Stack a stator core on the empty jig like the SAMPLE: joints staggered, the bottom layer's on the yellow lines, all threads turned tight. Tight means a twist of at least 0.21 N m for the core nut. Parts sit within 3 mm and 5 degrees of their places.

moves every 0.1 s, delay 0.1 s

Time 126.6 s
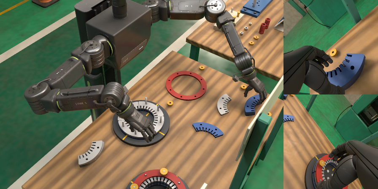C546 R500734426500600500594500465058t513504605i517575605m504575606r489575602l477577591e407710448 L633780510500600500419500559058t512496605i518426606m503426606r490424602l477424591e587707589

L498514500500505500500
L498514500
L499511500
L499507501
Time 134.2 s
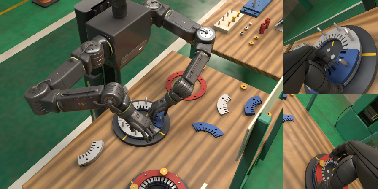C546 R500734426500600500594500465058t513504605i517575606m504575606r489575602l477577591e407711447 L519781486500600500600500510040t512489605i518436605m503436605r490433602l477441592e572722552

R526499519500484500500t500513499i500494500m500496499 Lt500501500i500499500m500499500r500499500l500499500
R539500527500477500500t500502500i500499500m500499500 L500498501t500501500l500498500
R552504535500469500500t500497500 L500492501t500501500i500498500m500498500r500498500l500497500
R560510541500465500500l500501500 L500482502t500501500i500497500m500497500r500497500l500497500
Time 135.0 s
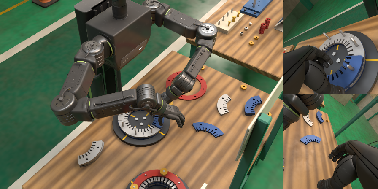C546 R527740443499600500598501520054t513507604i517573605m504573605r489573602l477575592e432714438 L519773487500600500599500511054t512496605i518429606m503429606r489426602l476431592e574718553

R566555546500460499500 L540438538500474500500l500498499e530459562
R567556546499461499500 L551438549500466500500t500499500e530458582
R567557546499461499500 L558438556500461500500e524460595
R565557546499461499500 L561440560500458501500e514466601
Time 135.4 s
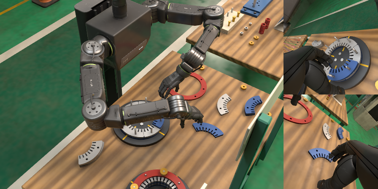C546 R548757456499600501580500560054t513506604i517573605m504573605r489573602l477575592e458721438 L530753496501600500594499535058t512497605i518426605m503426605r489425602l478426592e582705569

R561556543500463499500 L562450560500457501500e504475601
R554553539500467499500e583518551 L562463560500457501500e494485598
R542544531500474499500e566511548 L562478560501457501500
R529532521499482499500e548506540 L562489560501457500500
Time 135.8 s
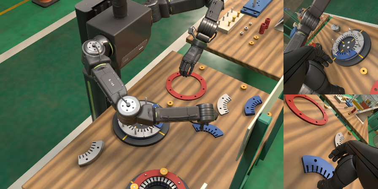C546 R571778471499600501545500589054t513506604i517573605m504573605r489573602l477575592e486730450 L553736517500600499563501577058t512496605i518426605m503426605r489425602l478427592e586695602

R515518511499490499500e528503526 L563496559501457500500
R506508504 L563499559501457500500
L562500558501457500500
L563500559501457500500
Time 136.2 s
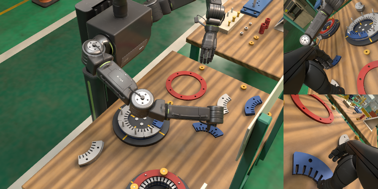C546 R577784476500600500533500594054t513506604i517573605m504573605r489573602l477575592e499731460 L574734536500600499521501598058t512496605i518426605m503426605r489425602l478427592e579698629

L563500559501457500500
L563500559501457499500
L560500556501459499500
L555500552501462499500
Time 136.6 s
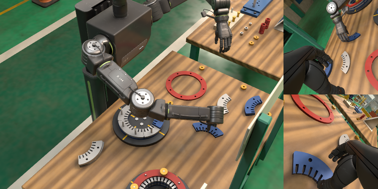C546 R577784475500600500533500594054t513506604i517573605m504573605r489573602l477575592e499731460 L594734555499600499474500597058t512496605i518426605m503426605r489425602l478427592e570705646

L543500541501470499500
L531500530501479500500
L518500517501488500500
hold
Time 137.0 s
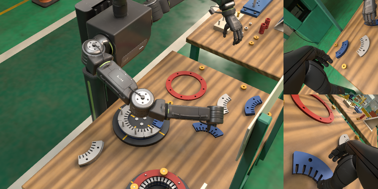C546 R577784475500600500533500594054t513506604i517573605m504573605r489573602l477575592e499731460 L607734567500600499446500584058t512496605i518426605m503426605r489425602l478427592e564709652

hold
L499499500500499499500
L498499500
hold
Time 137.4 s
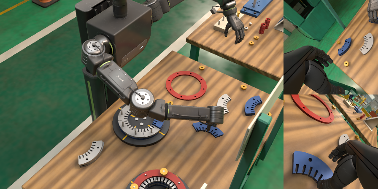C546 R577784475500600500534500594054t513506604i517573605m504573605r489573602l477575592e499731460 L609734569500600500442500581058t512496605i518426605m503426605r489425602l478427592e564709652

hold
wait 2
R497499499 L498499499
L497499498
hold
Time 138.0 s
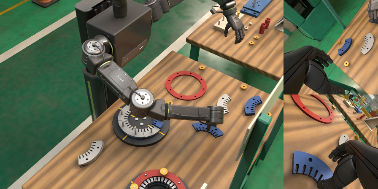C546 R577784475500600500533500594054t513506604i517573605m504573605r489573602l477575592e499731460 L609734569500600500442500581058t512496605i518426605m503426605r489425602l478427592e564709653

hold
hold
hold
R498502500500503499500
R497505501500506499500
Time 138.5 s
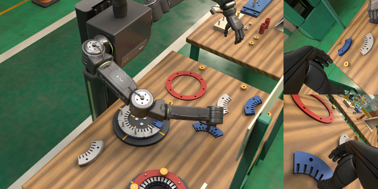C546 R577784475500600500534500594054t513506604i517573605m504573605r489573602l477575592e499731459 L609734568500600500442500581058t512496605i518426605m503426605r489425602l478427592e564709652

R496511500500506499500
R496515500500505500500
R497515500
R498511501
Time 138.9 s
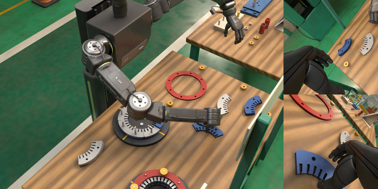C546 R576787475500600500539500592054t513506604i517573605m504573605r489573602l477575592e496733458 L609734568500600500442500581058t512496605i518426605m503426605r489425602l478427592e564709652

R499506501
R499503500
hold
hold
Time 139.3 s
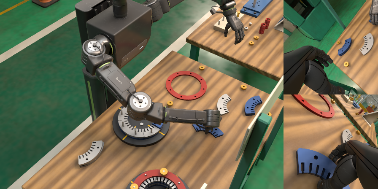C546 R576790475500600500540500592054t513506604i517573605m504573605r489573602l477575592e496735459 L609734568500600500442500581058t512496605i518426605m503426605r489425602l478427592e564709652

hold
Rt500505500i500496500m500495500r500495500l500496500
Rl500496500
Rt500505500i500496500m500495500r500495500l500497500
Rt500504500i500495500m500495500r500495500l500501499
Rt500504500i500495500m499495500r500495500l500502498
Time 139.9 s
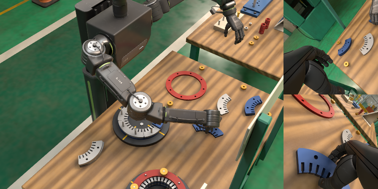C546 R576790475500600500540500592046t513511604i517569606m504569605r489568602l477569593e497735459 L609734568500600500442500581058t512496605i518426605m503426605r489425602l478427592e564709652

Rt500499500i500498500m499495500r500495500l499504498
Rt500504500i500498500m500499500r500496500l499506498 L499499500
Rt501516498i500493499m500497499r500499500l500502500
Rt502526494i500488498m500495498r500498500l500499500
